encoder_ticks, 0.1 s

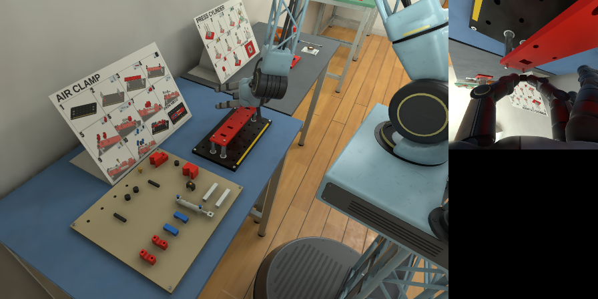R joints 12 39 18 144 -129 58 82, 583 -115 955, 55 -52 -65, 70 72 1, 12, tips 0 -19 176, 30 110 168, 0 16 178, -30 110 168. Torso joints 584. Camera 109 683 1547, 42 -60 -68, -79 -61 5
2187,2486,2252,3682,578,2709,2982,12,0,-19,176,30,110,168,0,16,178,-30,110,168,584

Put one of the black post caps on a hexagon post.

2193,2488,2253,3684,564,2706,2990,0,0,-15,174,30,109,168,0,10,176,-30,109,169,584
